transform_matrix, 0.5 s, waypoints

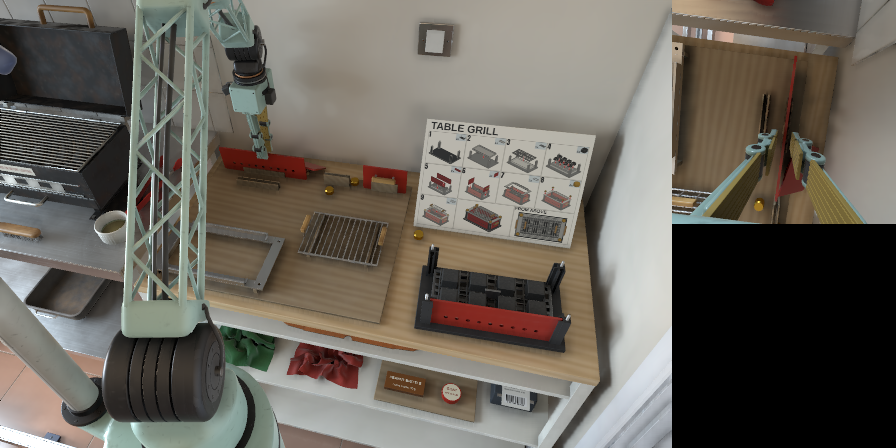R 829 344 118, 0 0 -100, 99 15 0, 26. Base. Camera -176 -402 1054, 61 32 -72, 41 -91 -5
matrix: -0.149 0.989 0.000 0.829 0.989 0.149 0.002 0.344 0.002 0.000 -1.000 0.118; gripper: 0.026
base: 0.000 0.000 0.000

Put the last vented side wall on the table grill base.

matrix: -0.150 0.989 0.000 0.827 0.989 0.150 0.003 0.355 0.003 0.000 -1.000 0.090
